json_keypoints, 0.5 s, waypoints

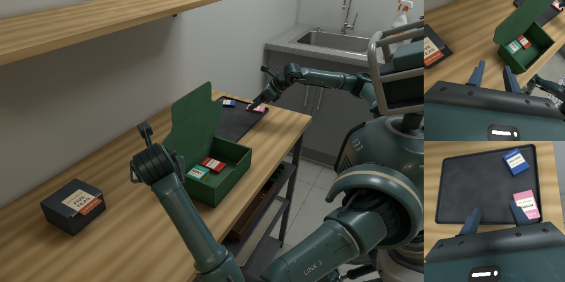R 570 -294 956, 65 13 -75, 18 -98 -2, 63. L 499 366 1071, 46 -55 -69, -76 -65 1, 40. Base. Camera 77 798 1558, 45 -70 -55, -84 -54 0
{"right": {"points": [491.8, -310.4, 1045.6, 562.1, -253.5, 956.4, 577.3, -335.1, 955.0]}, "left": {"points": [443.7, 432.6, 1153.7, 476.4, 346.7, 1070.8, 522.4, 385.8, 1070.5]}, "base": [0.0, 0.0, 0.000]}

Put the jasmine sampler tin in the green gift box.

{"right": {"points": [507.9, -390.7, 1027.1, 576.5, -331.8, 938.0, 594.5, -412.9, 936.9]}, "base": [-0.2, 0.0, 0.000]}
